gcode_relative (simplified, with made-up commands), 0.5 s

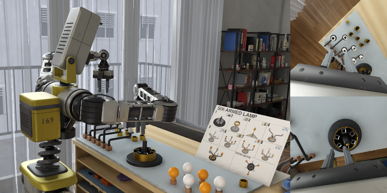R 423 -21 154, 1 0 -100, 2 -100 0, 28. L 443 371 298, 3 3 -100, 59 -81 -1, 36. Base. Camera -500 -1215 613, 61 77 -18, 79 -62 3

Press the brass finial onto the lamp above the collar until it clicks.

T1 G91 G1 X-10.7 Y-106.0 Z45.1 A0.0 B0.3 C0.0 S60.3
T2 G91 G1 X60.9 Y25.3 Z-101.0 A1.8 B-2.6 C5.7 S35.7
